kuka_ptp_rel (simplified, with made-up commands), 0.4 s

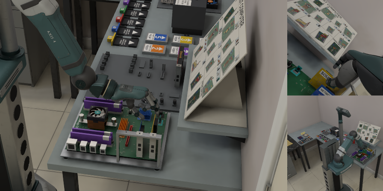R joints -90 44 109 -41 0, 42 655 130, 0 50 -87, -1 87 50, 24, tips 15 19 125, 15 72 125, 7 43 74. Torso joints 624. Base. Camera 1146 794 1040, -79 -11 -60, -16 99 2

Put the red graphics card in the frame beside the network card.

PTP_REL {A1 -0.09, A2 0.00, A3 -0.01, A4 0.01, A5 -0.02}
GRIP(18.4)
SET_thumb({thumb_x -0.1, thumb_y 1.6, thumb_z -0.4})
SET_index({index_x 0.1, index_y -2.2, index_z -0.4})
SET_base({forward -40.4, left 0.0, turn_left 0.00})
